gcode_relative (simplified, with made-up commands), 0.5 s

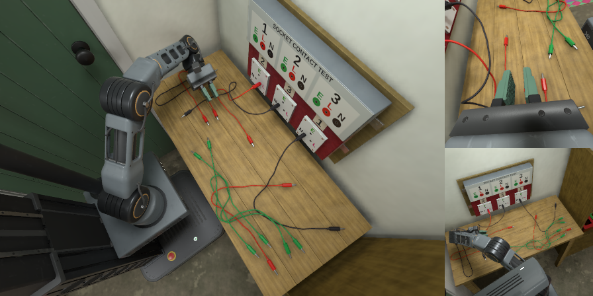R 486 164 865, -4 -87 -48, -100 5 0, 19. Base. Camera 294 -270 1541, 15 33 -93, 82 -56 -7

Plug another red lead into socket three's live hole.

G91 G1 X-6.8 Y7.4 Z-37.7 A1.0 B0.7 C-6.8 S18.5
